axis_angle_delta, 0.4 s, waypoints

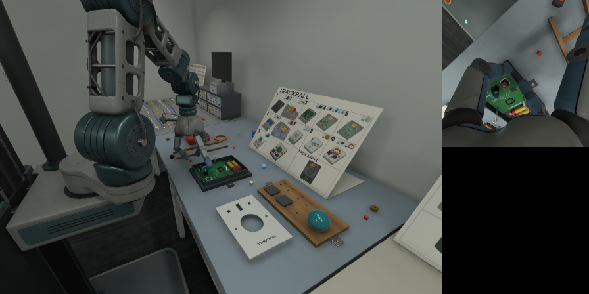R 363 77 866, 0 0 -100, 98 18 0, 25, tips 0 -22 157, 123 0 139, 0 22 157, -124 0 138. Base. Camera 185 -572 1224, 37 81 -45, 90 -43 -2

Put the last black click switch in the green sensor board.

position: -5.3 12.5 -1.4; rotation: -0.01 -0.01 1.00 26.2; gripper: 2.6; thumb: 0.0 0.0 0.0; index: 0.0 0.0 0.0; middle: 0.0 0.1 0.0; ring: 0.0 0.0 -0.1
base: 0.0 0.0 0.0
